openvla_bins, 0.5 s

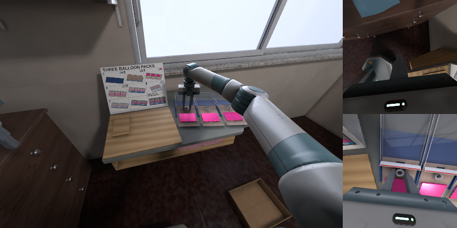R 104 -41 852, -1 76 65, 100 0 1, 33. L -528 100 413, 0 76 65, -16 -65 75, 0. Base. Head -9 40. Camera 558, 0 -76 -65

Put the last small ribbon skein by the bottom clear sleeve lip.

128 128 128 129 128 128 49 128 128 128 128 128 128 0 128 128 128 128 128
